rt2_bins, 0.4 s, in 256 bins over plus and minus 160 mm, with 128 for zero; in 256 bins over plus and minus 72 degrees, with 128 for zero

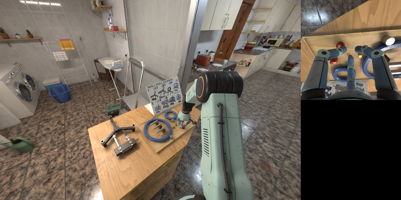R 431 -274 69, 0 0 -100, 40 91 0, 25, tips 0 -20 146, 18 10 146, -18 10 146. Base. Camera 50 174 713, 74 -33 -59, -41 -91 0

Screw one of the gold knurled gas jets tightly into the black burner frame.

0 158 157 124 129 127 140 210 128 128 128 128 128 128 128 128 128 128 128 128
